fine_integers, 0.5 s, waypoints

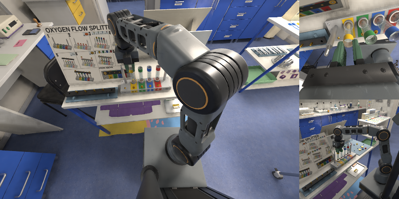R 406 257 148, 0 0 -100, 10 -100 0, 19. Base. Camera 8 166 495, 52 -1 -86, -1 -100 0
40616,25750,14818,31346,1542,-17,1868,0,0,0

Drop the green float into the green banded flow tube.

41401,23727,16150,31363,1538,-30,2568,17,3,-3
